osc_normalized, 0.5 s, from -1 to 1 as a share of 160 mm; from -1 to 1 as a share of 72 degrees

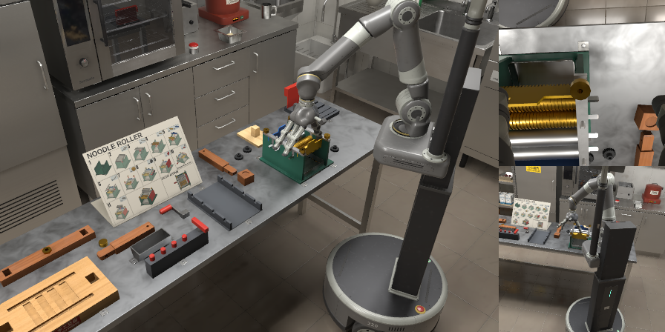R 438 198 1050, 0 1 -100, 47 88 1, 152, tips 0 -94 176, 30 124 157, 0 90 178, -30 123 159. Base. Camera 1 1775 2115, 32 -74 -59, -92 -40 1

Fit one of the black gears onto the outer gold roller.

[0.381, -0.067, 0.045, -0.023, 0.008, -0.331, -0.60, 0.000, 0.108, 0.000, 0.000, 0.000, 0.000, 0.000, -0.126, -0.004, 0.000, 0.000, 0.000, 0.000, 0.000, 0.000]
